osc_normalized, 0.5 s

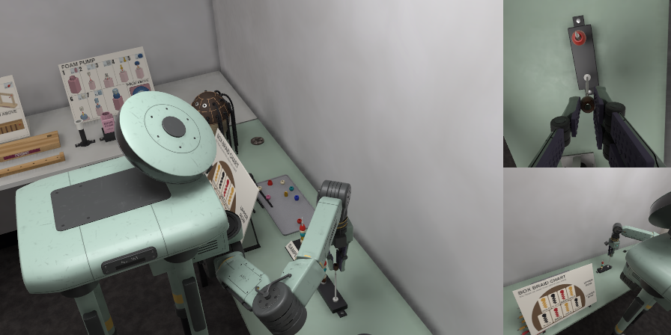R 524 -108 955, 0 0 -100, 98 -18 0, 15. Base. Camera -27 -1117 2096, 26 78 -57, 93 -37 -9

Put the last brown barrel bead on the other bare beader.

[0.002, -0.003, -0.370, 0.000, 0.000, 0.000, 0.99, 0.000, 0.000, 0.000]
